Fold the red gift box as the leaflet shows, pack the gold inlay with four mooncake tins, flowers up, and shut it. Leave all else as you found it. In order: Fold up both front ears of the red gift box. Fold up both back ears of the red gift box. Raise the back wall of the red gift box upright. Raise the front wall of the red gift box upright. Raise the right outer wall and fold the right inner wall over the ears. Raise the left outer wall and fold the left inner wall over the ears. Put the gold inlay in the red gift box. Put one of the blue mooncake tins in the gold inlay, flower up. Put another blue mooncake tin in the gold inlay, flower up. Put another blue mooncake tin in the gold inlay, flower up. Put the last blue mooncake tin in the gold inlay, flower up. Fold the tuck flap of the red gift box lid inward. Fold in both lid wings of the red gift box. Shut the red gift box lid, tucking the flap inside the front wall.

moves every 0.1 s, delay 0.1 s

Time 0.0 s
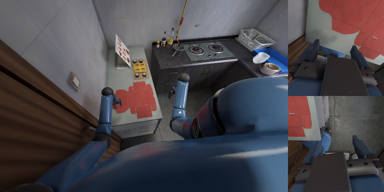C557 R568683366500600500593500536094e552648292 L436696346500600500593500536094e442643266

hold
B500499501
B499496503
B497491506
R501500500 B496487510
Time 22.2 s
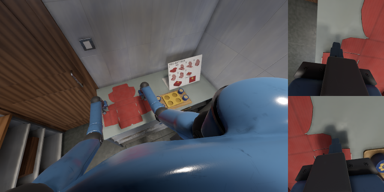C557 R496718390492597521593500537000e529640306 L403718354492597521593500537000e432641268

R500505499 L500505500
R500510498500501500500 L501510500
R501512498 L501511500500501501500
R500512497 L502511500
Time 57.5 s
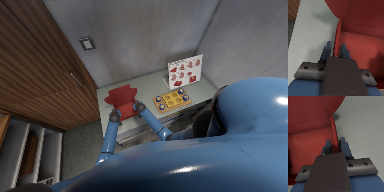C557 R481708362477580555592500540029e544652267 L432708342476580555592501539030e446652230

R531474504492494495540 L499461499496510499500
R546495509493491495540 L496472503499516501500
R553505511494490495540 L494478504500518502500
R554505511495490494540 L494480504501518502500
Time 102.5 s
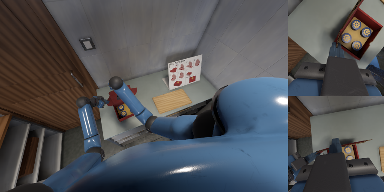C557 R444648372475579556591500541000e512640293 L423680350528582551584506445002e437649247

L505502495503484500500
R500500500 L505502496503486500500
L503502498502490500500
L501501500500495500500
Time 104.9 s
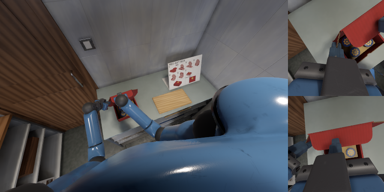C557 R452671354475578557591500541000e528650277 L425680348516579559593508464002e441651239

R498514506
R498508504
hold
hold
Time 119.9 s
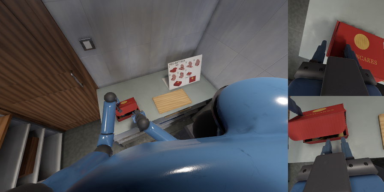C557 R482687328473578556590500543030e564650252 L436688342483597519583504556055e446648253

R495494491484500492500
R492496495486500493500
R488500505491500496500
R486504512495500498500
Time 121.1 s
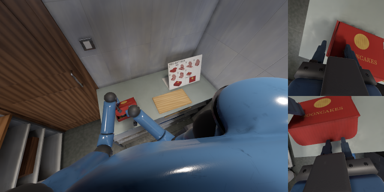C557 R474687331481591538590500543030e547653263 L436688342483597519583504556055e446648253

R498514502 L502502496
R498515503 L502503496
R498513505 L502503497
R497512506 L501504497
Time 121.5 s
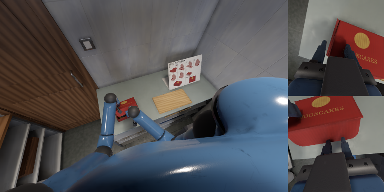C557 R473693333482591538590500543030e547653263 L437689341483597519583503555055e446649251

R497511506 L501505496
R498510505 L502506495
R499510503 L502507495
R499510502 L502507495
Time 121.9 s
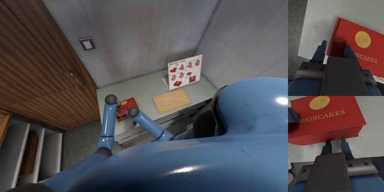C557 R472698334482591538590500543030e546653264 L437691339483597519583503556055e446649249

R499510502 L502507495
R500510501 L502508495
R501509499 L502508495
R501509499 L502507496
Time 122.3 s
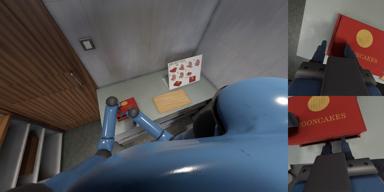C557 R472702334482591538590500543030e546653263 L438694337483597519583503556055e446650247

R500508499 L502508496
R500507498 L502509496
R501505497 L502509496
R502503497 L502509496
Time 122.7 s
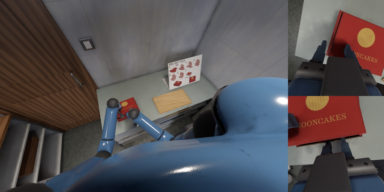C557 R472705333482591538590500543030e547653263 L439698336483597519583503556055e446650245

R502501496 L501509496
L501506498
L500502499
hold
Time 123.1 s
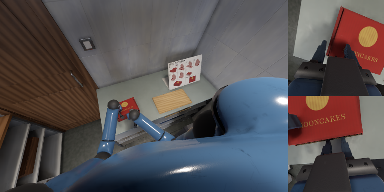C557 R473705332482591538590500543030e548653262 L439700335483597519583503556055e446651244

hold
R507491493
R516483489500500500540 L500501499
R527480499499500499540 L500505499
R537480513499500499540 L501509498
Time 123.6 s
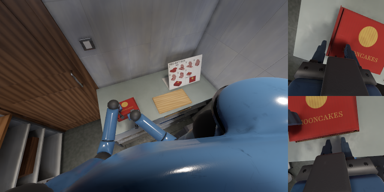C557 R478701330482591538590500543032e552652259 L439700335483597519583503555055e446651244

R541482522498500499540 L501511498
R542485527 L501511498
R542486529498500499500 L500511498
R540486528 L500511498
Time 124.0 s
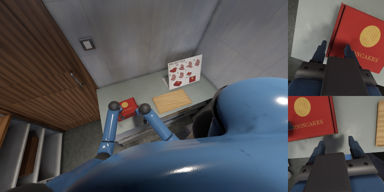C557 R496693340482592536590501543080e552652255 L440705334483597519583503556055e446651243

R533488524499501499500 L500510499
R525491518 L500509499
R514496510 L500508499
R504499504500500499500
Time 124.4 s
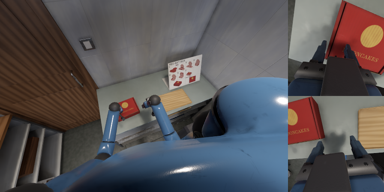C557 R509688349483592534591501542079e548652258 L439707335484597520583503556055e446651243

hold
hold
hold
hold
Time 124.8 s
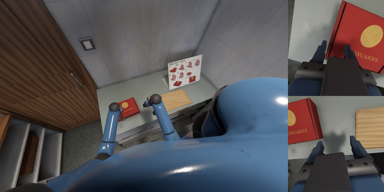C557 R509688350484593534590500543079e548652258 L439707335484597520583502556054e446651243

hold
R499501502
hold
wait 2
L500497499
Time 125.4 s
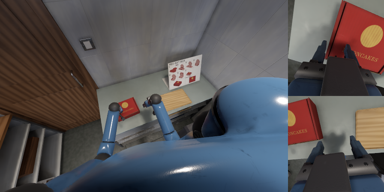C557 R509688350484593534590500543079e548652258 L440707335484597520583502556054e446651243

L499486498
L496474495500501501500
L492470487502503501525
L484475476504504502500
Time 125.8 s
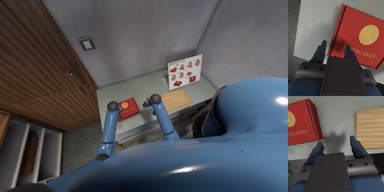C558 R509689349484593534590500543079e548652257 L438698331484596521584503554055e446651239

L476482466505506502500
L473485461506507502500
R500500500 L474486462506506502500
L479489469505505502500
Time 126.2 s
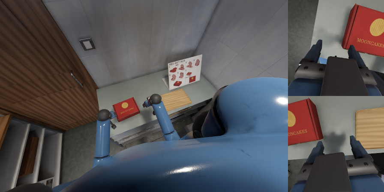C557 R509688350484593534590500543079e549652258 L427691315484594530589501546080e446652220

L485492478503504501500
L492496488
L497499496
hold
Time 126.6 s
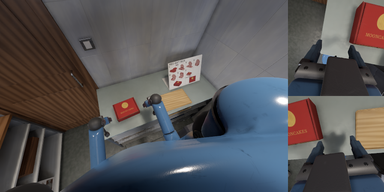C557 R509688350484593534590500543079e548652258 L423689309484593534591500542080e448652213

hold
hold
hold
hold
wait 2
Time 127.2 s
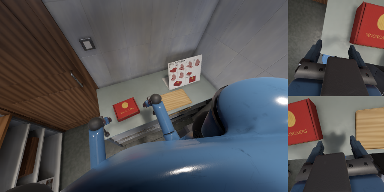C557 R509689350484593534590500543079e548652258 L423689309484593533590500543080e448652213

hold
hold
L500500500501500500500
hold
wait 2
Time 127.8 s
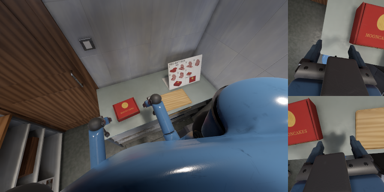C557 R509689350484593534590500543079e548652258 L423689309484593534590500543080e448652213

hold
hold
hold
hold
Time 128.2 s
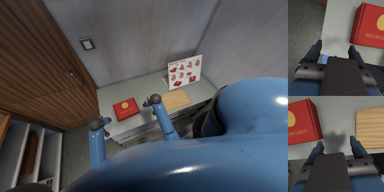C557 R509689350484593534590500543079e548652258 L423689309484593534590500543080e448652212

done
